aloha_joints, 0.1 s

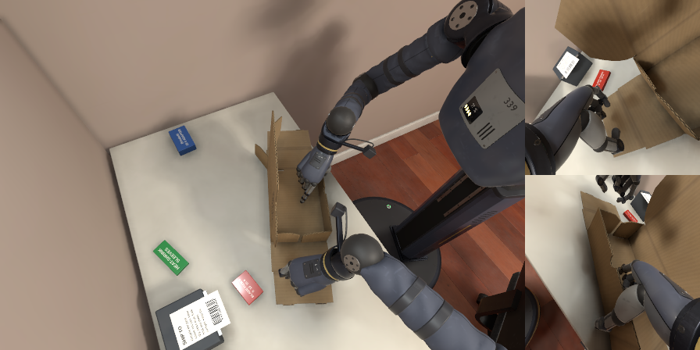R joints 26 22 -46 116 30 -83 11, 434 -26 18, -6 -6 -100, 70 71 -8, 68, tips 16 -8 123, 15 106 123, 6 44 74, -10 40 66, -21 39 60. L joints 62 57 -79 113 48 -69 60, 505 235 51, -17 0 -99, -99 1 17, 29, tips 16 -16 107, 16 -77 108, 6 -43 74, -10 -40 66, -21 -39 60. Torso joints 732. Base. Camera 623 381 776, -4 -52 -85, -100 9 0
[1.090, 1.001, -1.374, 1.971, 0.844, -1.212, 1.047, 0.30, 0.016, -0.016, 0.107, 0.016, -0.077, 0.108, 0.006, -0.043, 0.074, -0.010, -0.040, 0.066, -0.021, -0.039, 0.060, 0.445, 0.382, -0.807, 2.018, 0.525, -1.445, 0.192, 0.71, 0.016, -0.008, 0.123, 0.015, 0.106, 0.123, 0.006, 0.044, 0.074, -0.010, 0.040, 0.066, -0.021, 0.039, 0.060, 0.732, 0.000, 0.000, 0.000]

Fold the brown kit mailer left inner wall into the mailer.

[1.051, 1.021, -1.365, 1.952, 0.806, -1.236, 1.165, 0.31, 0.017, -0.016, 0.107, 0.016, -0.077, 0.108, 0.006, -0.043, 0.074, -0.010, -0.040, 0.066, -0.021, -0.039, 0.060, 0.458, 0.368, -0.825, 1.974, 0.536, -1.483, 0.186, 0.55, 0.015, -0.008, 0.123, 0.018, 0.091, 0.127, 0.006, 0.044, 0.074, -0.010, 0.040, 0.066, -0.020, 0.039, 0.059, 0.731, 0.000, 0.000, 0.000]
